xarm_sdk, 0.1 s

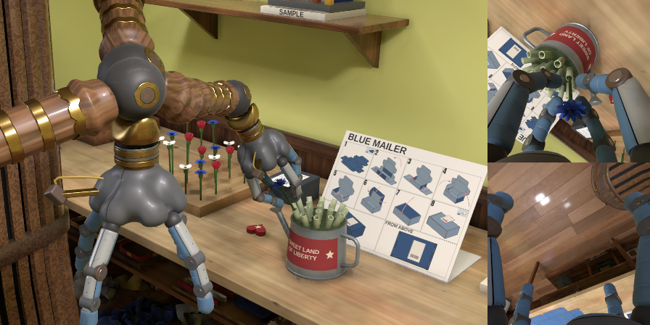R 497 -234 327, 0 0 -100, 0 100 0, 195, tips 0 -110 179, 109 0 179, 0 109 179, -109 0 179. L 406 438 208, 31 40 -86, -30 -82 -48, 35, tips 0 28 179, 27 0 179, 0 -27 179, -27 0 179. Camera 1037 -911 816, -46 82 -34, 87 49 2
right.set_servo_cartesian([496.8, -234.4, 326.8, 180.0, -0.1, 180.0])
right.set_gripper_position(850)
right.move_thumb(0.0, -109.6, 178.9)
right.move_index(109.4, 0.0, 179.0)
right.move_middle(0.0, 109.4, 179.0)
right.move_ring(-109.4, 0.0, 179.0)
left.set_servo_cartesian([406.4, 438.5, 208.5, -150.8, -7.9, -24.2])
left.set_gripper_position(152)
left.move_thumb(0.0, 27.8, 178.8)
left.move_index(26.7, 0.1, 178.8)
left.move_middle(0.0, -26.8, 178.7)
left.move_ring(-27.1, 0.3, 178.5)

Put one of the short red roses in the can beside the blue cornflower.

right.set_servo_cartesian([496.7, -234.5, 326.8, 180.0, -0.1, 180.0])
left.set_servo_cartesian([406.5, 438.5, 208.5, -150.8, -7.9, -24.2])
left.set_gripper_position(166)
left.move_thumb(0.0, 28.9, 178.8)
left.move_index(28.5, 0.1, 179.0)
left.move_middle(0.0, -28.9, 178.9)
left.move_ring(-28.9, 0.3, 178.7)
